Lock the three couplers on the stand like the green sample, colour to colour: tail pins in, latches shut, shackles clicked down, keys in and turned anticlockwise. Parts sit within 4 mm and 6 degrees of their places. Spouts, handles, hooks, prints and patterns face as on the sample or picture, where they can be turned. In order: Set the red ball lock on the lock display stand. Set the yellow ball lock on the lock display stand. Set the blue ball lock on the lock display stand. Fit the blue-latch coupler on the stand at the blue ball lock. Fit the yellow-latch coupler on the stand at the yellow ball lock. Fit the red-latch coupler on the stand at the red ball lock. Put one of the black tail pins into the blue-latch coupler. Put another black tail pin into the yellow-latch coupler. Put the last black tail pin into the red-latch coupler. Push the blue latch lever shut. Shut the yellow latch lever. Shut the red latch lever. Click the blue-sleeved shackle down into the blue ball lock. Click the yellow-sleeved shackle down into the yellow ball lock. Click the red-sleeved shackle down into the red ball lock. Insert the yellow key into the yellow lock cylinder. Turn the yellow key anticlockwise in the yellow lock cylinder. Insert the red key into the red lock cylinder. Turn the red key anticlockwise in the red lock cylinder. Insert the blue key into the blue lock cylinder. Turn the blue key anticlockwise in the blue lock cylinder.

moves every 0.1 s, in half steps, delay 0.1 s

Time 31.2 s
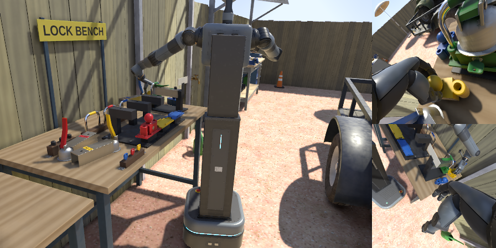C519 R576554770530595503405530494078t517499624i528594624m506594624r483594621e661530739 L434622793499600500408499461039t517481623i526426625m506425625r486432621e454543717

L503436530t503473493i499517496m500511497
L505414550t503470492i498519496m500512497
L507398552t504466490i498521495m500513497e490462529
L506388538e480458513
L502382508m500513496e471460480
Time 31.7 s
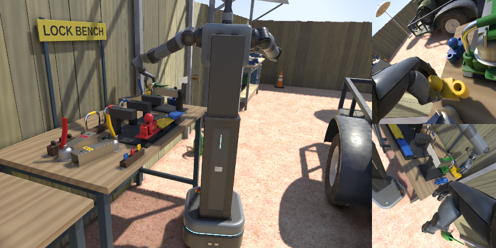C519 R576554771530595502405530494078t517499624i528594624m506594624r483594621e661530739 L434604803499600500408499461039t516481624i526426625m506425625r486433621e451535721

L499382478e464462451
L498394462e465462444
L499406459e471462451
L500424465e479468460
L500438473e485474469
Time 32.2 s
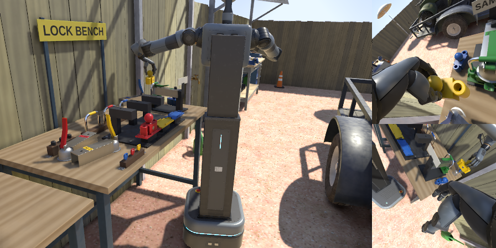C519 R576554770530595503405530494078t517499624i528594624m506594624r483594621e661530739 L434577797499600501408499461039t516481624i526426625m506425625r486433621e443526708

L502454481e491482477
L503466487e493484487
L502480491e496490493
Le500496498
hold
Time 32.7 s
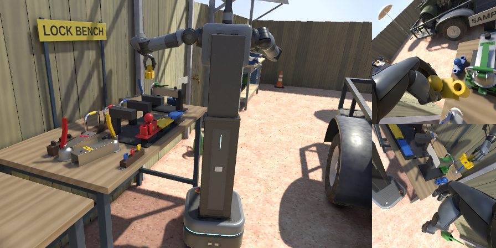C519 R576554771530595502405530494078t517499624i528594624m506594624r483594621e661530739 L434570793499600500408499461039t516481624i526426625m506425625r486433621e441523704

Lt506466489
hold
hold
L503490495
hold
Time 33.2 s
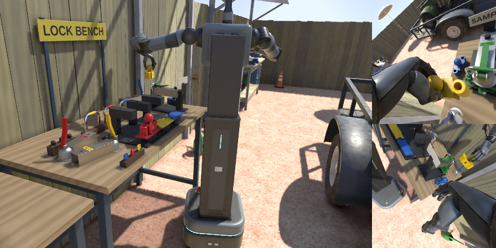C519 R576554771530595502405530494078t517499624i528594624m506594624r483594621e661530739 L434570793499600500408500461039t518481624i526426625m506425625r486433621e441523704

L503490495
hold
hold
hold
B500500505
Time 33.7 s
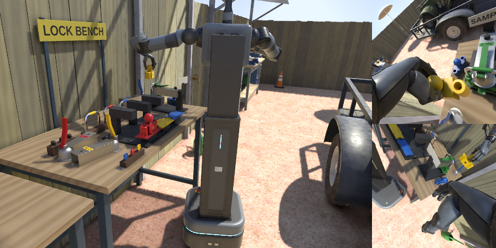C519 R576554771530595502405530494078t517499624i528594624m506594624r483594621e661530739 L434570793499600500408500461039t518481624i526426625m506425625r486433621e441523704

B499500513
B499500523
L499492494 B498500532
Lt503467490i498521494 B498500540
R499498496 L499492494500498500500 B497500548
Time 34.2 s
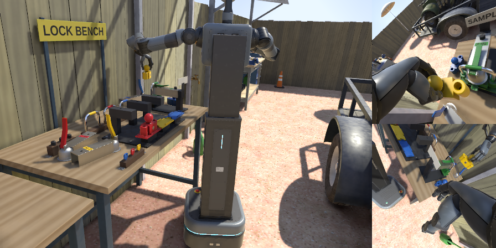C519 R569554771530595505405530487078t517499624i528594624m506594624r483594621e654530747 L425570782499600500411499454039t518481624i526426625m506425625r486433621e438523692

B497500555
B496500561
L503490495 B496500567
R501498496 B496500572
R501498496 B496500576
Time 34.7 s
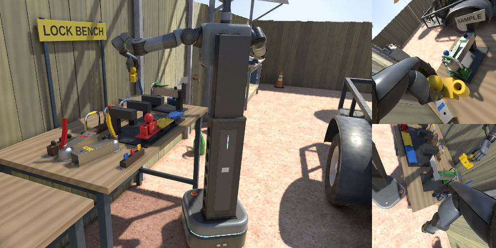C519 R546554767528595511411530466078t517499624i528594624m506594624r483594621e633530764 L403570746499600500424499435039t517481624i526426625m506425625r486433621e436523659

B495500579
B495500581
L503490497 B495500583
B495500583
B495500581
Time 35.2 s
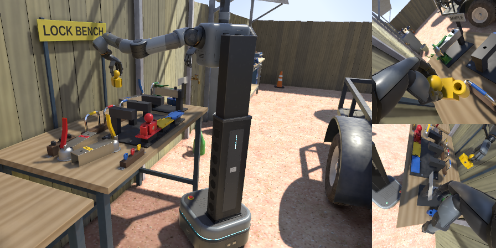C519 R517554754523595519425530441078t517499624i528594624m506594624r483594621e601530777 L387570691500600500447499415039t517481624i526426625m506425625r486433621e445523619

B495500580
B495500576
B495500572
B496500568
B497500561
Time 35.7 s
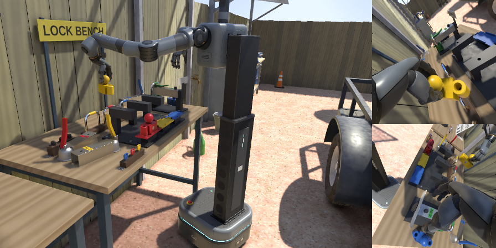C519 R494554734517595525445530422078t517499624i528594624m506594624r483594621e570530781 L388570637500600500474500404039t517481624i526426625m506425625r486433621e464523585

L505490505 B497500555
R505500503 L503492505 B497500547
B497500539
L503490503 B498500530
B498500522
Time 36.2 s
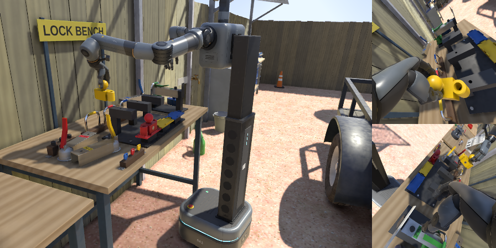C519 R483554719512595528460530413078t517499624i528594624m506594624r483594621e550530779 L396570604500600500492500400039t517481624i526426625m506425625r486433621e479523567

R505500505 L503490505 B499500513
L502490508
hold
hold
hold
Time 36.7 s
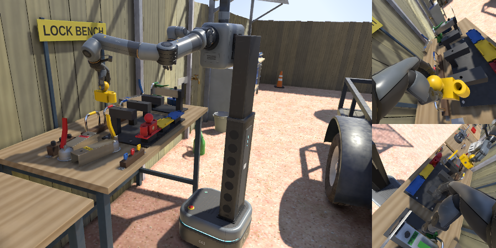C519 R482554716511595528463530412078t517499624i528594624m506594624r483594621e548530778 L398570599500600499495499400039t517481624i526426625m506425625r486433621e481523565

R504498501
hold
hold
hold
L507492505
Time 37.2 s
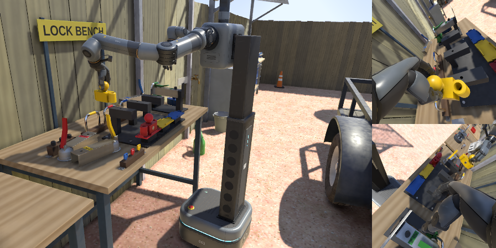C519 R482554716511595528463530412078t517499624i528594624m506594624r483594621e548530778 L398570599500600499495499400039t517481624i526426625m506425625r486433621e481523566

L527490512500504500500
L550490522500510500500
L576490530500520500500
L595490538500530500500
L604490544500542500500
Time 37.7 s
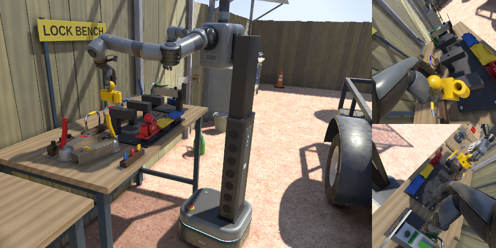C519 R482554716511595528463530412078t517499624i528594624m506594624r483594621e548530778 L410569604499600499484499401039t517481624i526426625m506425625r486433621e490523560

L607492546500550500500e535500482
L602492545500554498500e528496486
L598494544500556498500e517498492
L596500542502558498500e511502495
L595508540502558498500e507500496
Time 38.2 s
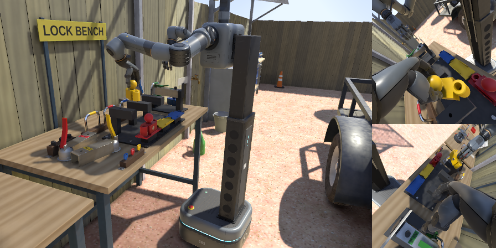C519 R482554716511595528463530412078t517499624i528594624m506594624r483594621e548530778 L440570616499600499436499423039t517481624i526426625m506425625r486433621e497523556

L593520539500558498500t505467489e502500500
L588534538500558500500e497502503
L584548536502556500500e493506506
L579560533500552498500e489510507
L568564530500542498500e488514509
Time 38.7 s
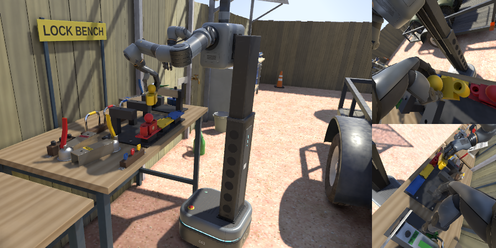C519 R482554716511595528463530412078t517499624i528594624m506594624r483594621e548530778 L461580625499600500407499462039t518481624i526426625m506425625r486433621e497525557

L557564524500534500500e488516511
L541558517502522500500
L527552512502514500500
L516538507
L507524503500502500500
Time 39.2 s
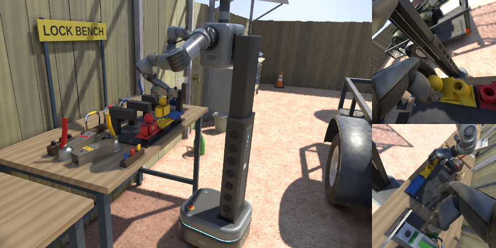C519 R482554716511595528463530412078t517499624i528594624m506594624r483594621e548530778 L473598630500600500401500486039t518481623i526426625m506425625r486433621e495530560

L502510502
hold
hold
hold
hold
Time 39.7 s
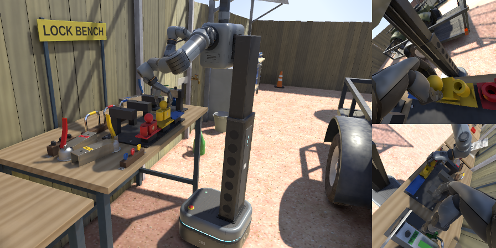C519 R482554716511595528463530412078t517499624i528594624m506594624r483594621e548530778 L473601630500600500401500486039t518481623i526426625m506425625r486433621e495532560

L500506500504504501500
L498520500507506503500
L498526500
L500524500
L502518500
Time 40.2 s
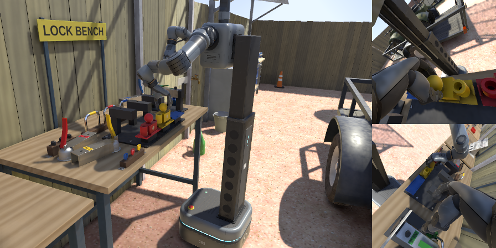C519 R482554716511595528463530412078t517499624i528594624m506594624r483594621e548530778 L472606630499600503401499489039t518481623i526426625m506425625r486433621e495534561

L502510502
L502502502
hold
hold
hold
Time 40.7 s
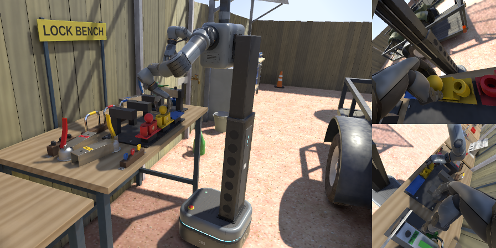C519 R482554716511595528463530412078t517499624i528594624m506594624r483594621e548530778 L473609631499600503401499489039t518481623i526426625m506426625r486433621e495535562

R501506524500498500500 L500504500t501483496i499510498m500507498
R504514552500494500500 Lt500501500i500501500m500501500
R504524581500488500500 L502502500i500499500m500499500r500499500
R503532598500482500500 Lt500501500i500498500m500498500r500498500
R504538610500474500500 Lt500501500i500498500m500497500r500497500
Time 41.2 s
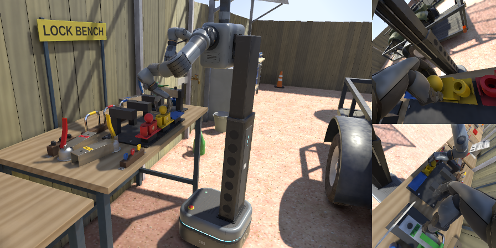C519 R483558729509595528469530410078t517499624i528594624m506594624r483594621e558530782 L473609631499600503401499489043t518484623i526425625m506425625r486432621e495535562

R505540612500468500500 Lt500501500i500497500m500497500r500496500
R505544612502464500500 Lt500508500i501493500m500492500r499488500
R506550609502462500500 L500496500t500511500i501488500m500488500r499484500
R505556605502462500500 L500478500t499515500i502484500m500484500r499484501
R504564600502462500500 L500458498t499516500i502483500m500483500r498483500
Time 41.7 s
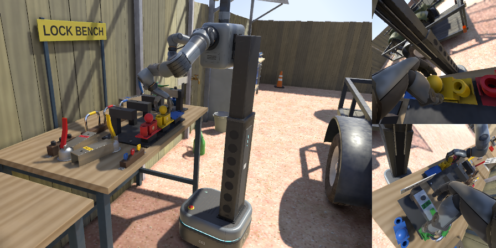C519 R485571760500595530498530405078t517499624i528594624m506594624r483594621e567529785 L473608631499600503401499489061t518492623i527415625m506414625r484418621e495534561

R504578589502464500500 L500446498i501489500m500489500r499486500
R503588579502466500500 L500444500t500506500r499490499
R502590565500472500500 L500454500
R503586551500478500500 L500468500
R502576534502484502500 L500484500r500499500
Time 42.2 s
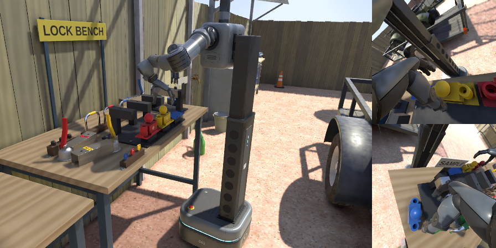C519 R486593782492596528527529408078t517499624i528594624m506594624r483594621e566534783 L473595631499600503401499489088t517506624i528401625m506401625r483402621e495528559

R501564522502490502500
R500548510
R499532506
R498516502
R500502500500498500500
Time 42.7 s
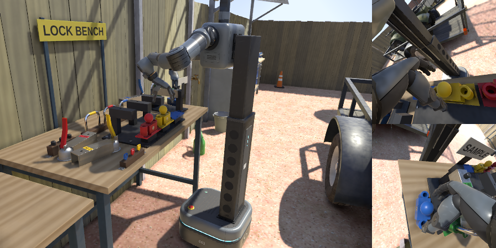C519 R486607786490595528532530410078t517499624i528594624m506594624r483594621e564537781 L473594631499600503401499489088t517506624i528401625m506401625r483401621e495528559

hold
hold
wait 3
L498500498
hold
hold
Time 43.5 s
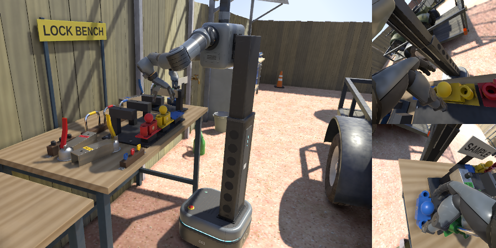C519 R486607786489595528533530410078t517499624i528594624m506594624r483594621e564537781 L472594630499600503401499489088t517506624i528401625m506401625r483401621e495528559

hold
R499518496t500505500i499494500m500495500r500496500
R499536494
R501546494t500505500i499494500m500495500r500496500
R501548494t500505500i499494500m500495500r500496500
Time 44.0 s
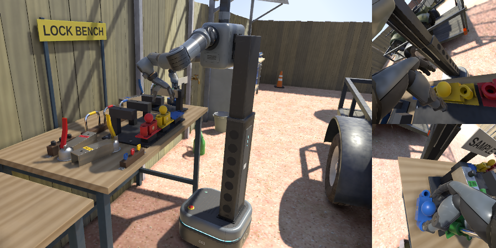C519 R486614785490595528533530410068t517504624i527588624m506589624r484590621e563539779 L472594630499600503401499489088t517506624i528401625m506401625r483401621e495528559

R502544498502500502500t500505500i499494500m500495500r500496500
R500536498t500505500i499494500m500495500r500496500
R502526498500500500500t500505500i499495500m500495500r500495500
R500516500t500504500i500495500m500495500r500495500
R500508500t500504500i500495500m500495500r500495500
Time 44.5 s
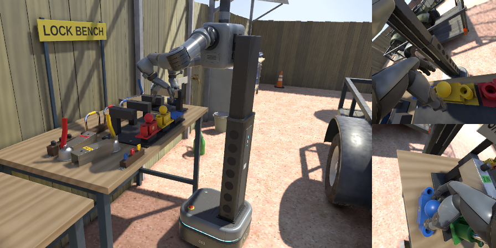C519 R486623785489595528533530411054t517510624i527580624m506582624r484584621e561543777 L472594630499600503401499489088t517506624i528401625m506401625r483401621e495528559

Rt500504500i500495500m500495500r500495500
Rt499504500i500495500m500495500r500495500
Rt499504500i500495500m500495500r500495500
Rt500504500i500499500m500495500r500495500
Rt500499500i500501500m500495500r500495500
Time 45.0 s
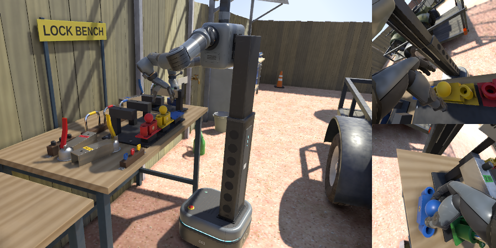C519 R486623785489595528533530411043t517515624i526574625m506575625r485576621e561543777 L472594630499600503401499489088t517506624i528401625m506401625r483401621e495528559

Rt501506500i500497500m500499500r501493500
Rt501519497i499489498m500496499
Rt502532492i499482496m500492497
Rt503533490i499481495m500490497
Rt503534490i498479495m500488497r500498500
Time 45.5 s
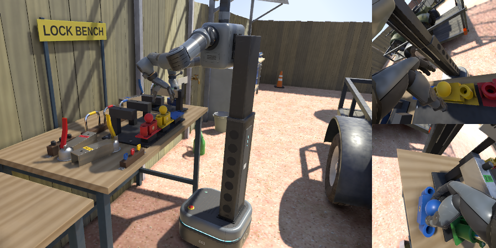C519 R486623785489595528533530411039t516518623i526574625m506575624r485569621e561543777 L472594630499600503401499489088t517506624i528401625m506401625r483401621e495528559

Rm500487497r500497500
R500488498
R500468498 L500500500
R500436500500504500500
R500408498500506502500
R501382494500510502500
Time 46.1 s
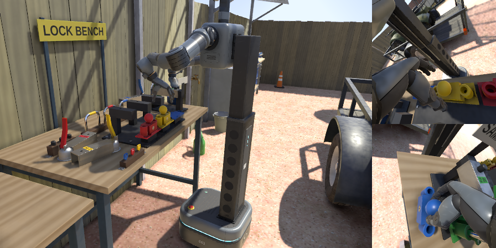C519 R486612785490595528531530410039t515519623i526574625m506575625r486567621e564539780 L472594631499600502401499489088t517506624i528401625m506401625r483401621e495528559

R500370492500514500500e516454527
R499366486500518500500t506532491i498478494m500485495e510454524
R497368478500522498500e508460519
R494376462500526498500e501464514
R490386445500528500500e494470510
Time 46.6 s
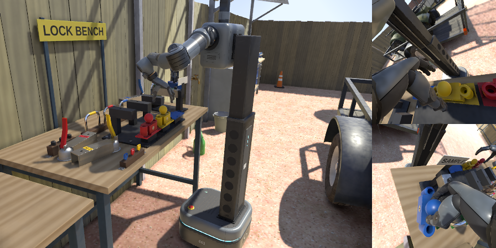C519 R485582782495595530516530406039t516519624i526574625m506575625r486567621e568529785 L472594631499600502401499489088t517506624i528401625m506401625r483401621e495528559

R487400423500528500500e487478505
R485416407500530500500e478486501
R482438393500532500500e472496496
R479458388498532500500e465506489
R480474382498532500500e460512484
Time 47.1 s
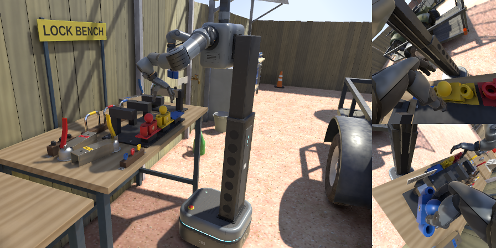C519 R481561759503595531490531406039t517519624i526574625m506575625r486567621e561526785 L472594631499600503401499489088t517506624i528401625m506401625r483401621e495528559

R480486382500534500500e457514481
R482494381498534500500e454516478
R485500380498534500500e453518474
R491508379500534500500e452520470
R496512380500532500500
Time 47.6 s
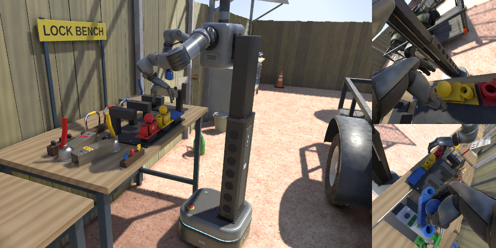C519 R475560727513595528461531413039t517519624i526574625m506575625r486567621e548531778 L472594631499600502401499489088t517506624i528401625m506401625r483401621e495528559

R502520381498530500500
R508528381498530502500
R518540387498530502500
R528552395498528500500
R538564405498526500500
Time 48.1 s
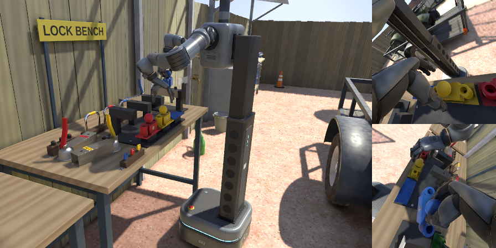C519 R477569695521595523438531428039t517519624i526574625m506575625r486567621e538539766 L472594630499600503401499489088t517506624i528401625m506401625r483401621e495528559

R544574414498522502500
R543576427500518500500
R538574440500514500500
R529566455498510500500
R520558469498506500500
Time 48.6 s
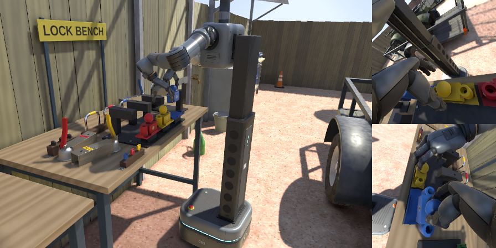C519 R487590675524595520426531440039t517519624i526574625m506575625r486567621e539551757 L472594630499600503401499489088t517506624i528401625m506401625r483401621e495528559

R512544481500504500500
R506532490
R503518497
hold
R500494500
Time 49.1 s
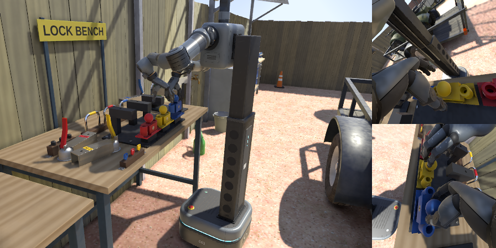C519 R489601671525595519425532442039t517519624i526574625m506575625r486567621e541554754 L472594630499600503401499489088t517506624i528401625m506401625r483401621e495528559

Rt503531491
hold
hold
R500506502499500504500
R501518504499498506500
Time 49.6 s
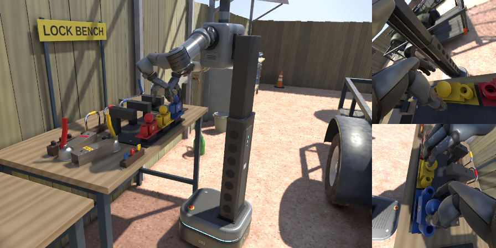C519 R489601671525595519425531442039t516519623i526574625m506575625r486567621e542554755 L472594630499600503401499489088t517506624i528401625m506401625r483401621e495528559

R503526503499498504500
R502524502
R500518500
R500510498
R502502498
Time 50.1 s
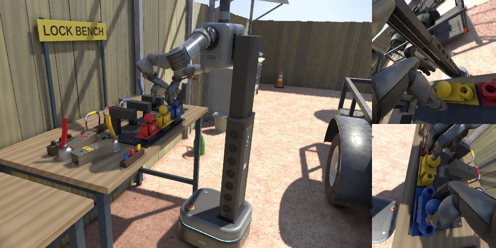C519 R489609672522596518424529441039t516519623i526574625m506575625r486567621e544556755 L472594631499600503401499489088t517506624i528401625m506401625r483401621e495528559

hold
R500500500
hold
R500504502t503524494i499483496m500489497 L498500498500498500500
Rt501508499i500494499m500496499 L482498486500492498500
R500502502t500499500i500501500m500501500r500501500 L465496473500482498500
